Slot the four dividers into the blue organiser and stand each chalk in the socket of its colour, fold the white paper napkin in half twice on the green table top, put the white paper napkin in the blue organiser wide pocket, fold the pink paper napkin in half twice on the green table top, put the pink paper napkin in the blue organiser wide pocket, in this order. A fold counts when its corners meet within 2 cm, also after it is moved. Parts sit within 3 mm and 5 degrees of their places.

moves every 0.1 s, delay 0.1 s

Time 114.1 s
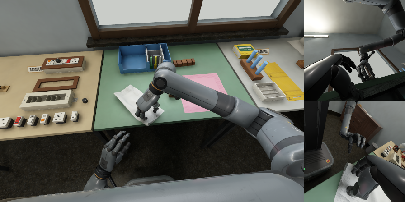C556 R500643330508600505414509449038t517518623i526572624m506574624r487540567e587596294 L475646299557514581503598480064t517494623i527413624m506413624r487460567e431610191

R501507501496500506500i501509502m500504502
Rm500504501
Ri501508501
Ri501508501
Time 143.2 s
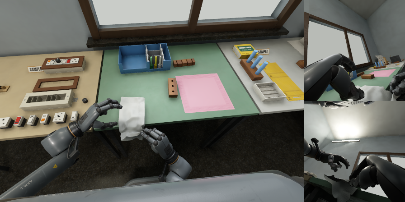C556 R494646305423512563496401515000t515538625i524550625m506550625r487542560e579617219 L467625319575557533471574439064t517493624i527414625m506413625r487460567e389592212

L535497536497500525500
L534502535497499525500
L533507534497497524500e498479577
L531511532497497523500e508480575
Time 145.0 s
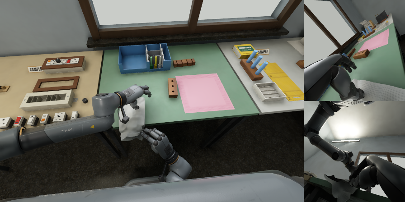C556 R494646305423512563496401515000t515538625i524550625m506550625r487542560e579617219 L490639344525593527437536431063t517493624i527414625m506413625r487460567e390585267

R501501494
R501501494
R501501494 Lt500501500
R501501494
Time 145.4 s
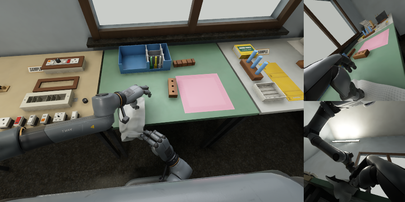C556 R494646303423512563496401515000t515538625i524550625m506550625r487542560e579616217 L490639344525593527437536431063t517493624i527414625m506413625r487460567e390585267

R501501494
R501501495
hold
Lt500501500
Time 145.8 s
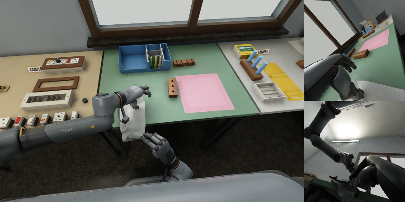C556 R495647300423512563496401515000t515538625i524550625m506550625r487542560e580615216 L490639344525593527437536431063t517493624i527414625m506413625r487460567e390585267

R500500500
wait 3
Lt500502500
R500500501 L500502502
R500500504 L500502504
R500500507 L499502507
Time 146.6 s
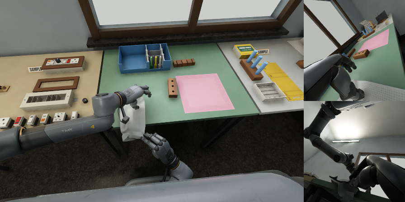C556 R495647300423512563496401515000t515538625i524550625m506550625r487542560e580615216 L490639344525593527437536431064t517494624i527414625m506413625r487460567e391585267

R499499510 L498502511
R499499512 L497502513
R499499513 L497502514t499500500
R499499513 L497502515
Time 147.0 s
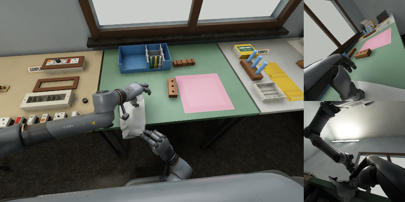C556 R494646304423512563496401515000t515538625i524550625m506550625r487542560e579616218 L490639348525593526437536431065t517494624i527414625m506413625r487460567e391584269

R499499513 L498502515
R500500511 L498502513t498500500
R500500509 L498502510
R500500506 L498502507
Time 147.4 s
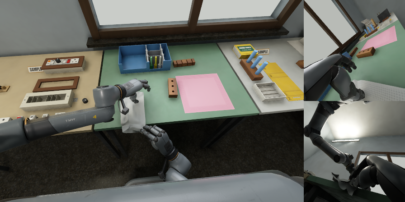C556 R494646309423512563496401515000t515538625i524550625m506550625r487542560e579618221 L489639354525593526437536431064t517494624i527414625m506413625r487460567e393583272

R500500503 L499502504t499500500
hold
hold
hold
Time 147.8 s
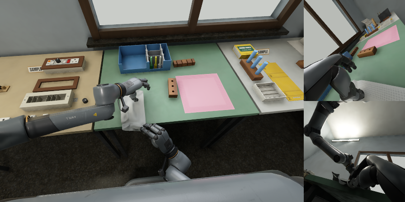C556 R494646311423512563496401515000t515538625i524550625m506550625r487542560e578618223 L489639356525593526437536431064t517494624i527414625m506413625r487460567e393582273

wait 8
Lt500499500
hold
hold
hold
R500499500
R500498500t502507498i500501500m500500499r500499501
R500498500t502495500i501512502m500511500r500499504
R500498500t502484499i502518501m500515499r500499506 Lt500500501
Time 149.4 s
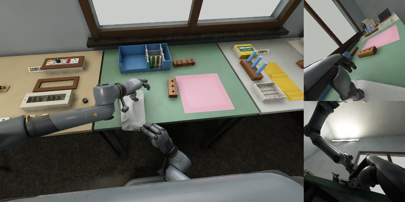C556 R494646311423512563496401515000t515538625i524551625m506551625r487542560e578618222 L489640356525593526437536431063t517493623i527414625m506413625r487460567e393583273

R500498501t501481499i502521501m500520500r500500506
R501498500t500486499i501515499m500514500r500500504
R508498499i501509498m500508500 Lt500501500
R516499497
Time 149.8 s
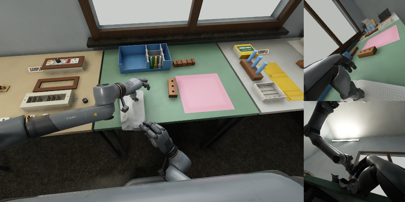C556 R494645311423512563496401515031t517522624i526570626m506570625r487541566e579618222 L489639356525593526437536431063t517493624i527414625m506413625r487460567e393582273

R519501495499501500500i500501499
R519502492498502500500 Lt500501499
R517503490497502500500
R514503490497503499500
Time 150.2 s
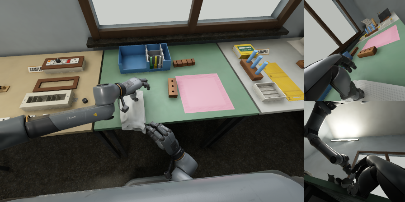C556 R501645309424514564496401517036t516520624i526573625m506573625r487541567e583615218 L489639356525593526437536431063t517493624i527414625m506413625r487460567e393582273

R508502494498502499500 Lt500501500
R503501498
hold
hold
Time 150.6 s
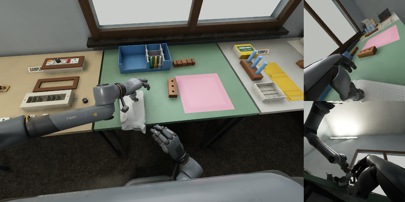C556 R506646306426516565496402520036t516520624i526573625m506573625r487541567e585613214 L489640356525593527437536431064t517493623i527414625m506413625r487460567e393583273

Lt500501500
hold
Rt500495500i500505500m500505500 L499502499
Rt500490500i501511500m500511500 L498502497
Rt500487500i501513500m500513500 L498502495
L498502493t500503500
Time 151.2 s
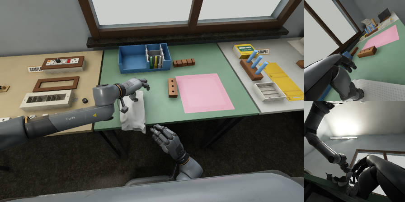C556 R505646306426516565496402520050t516514624i527580625m506580625r487541567e585613214 L488640355525593527437536431062t517492623i527414625m506413625r487460567e393583273

L498501492
L498502493t500504500
L498501496
L499500498
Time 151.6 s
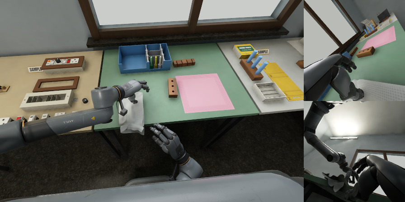C556 R505646306426516565496402520063t516507624i527587625m506586625r487541567e585613214 L488640352525593527437536431062t516492623i527414625m506413625r487460567e392583270

L499493498t501504500
L499482497500499499500
R501495500496502499500 L495476488503500495500t501500500
R504486500488504497500 L489478472506502490500t500498500
